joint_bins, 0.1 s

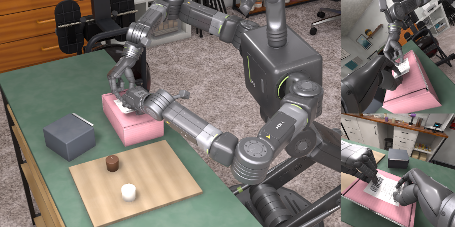R joints 116 46 -97 104 88 -48 60, 560 -76 83, -10 46 -88, 98 21 0, 3, tips 15 33 122, 16 59 123, 7 44 71, -10 40 63, -21 39 56. L joints 97 41 -78 98 113 -41 -27, 539 10 85, 12 -42 -90, -25 87 -43, 0, tips 16 -40 122, 16 -59 124, 7 -45 63, -10 -43 56, -22 -42 51. Torso joints 168. Base. Camera 776 1286 988, -22 -79 -58, -96 27 0

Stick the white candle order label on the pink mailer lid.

128 123 128 129 123 127 136 49 128 127 128 128 128 128 128 128 128 128 128 128 128 128 128 128 128 128 128 128 128 128 0 128 128 129 128 128 128 128 128 128 128 128 128 128 128 128 128 128 128 128
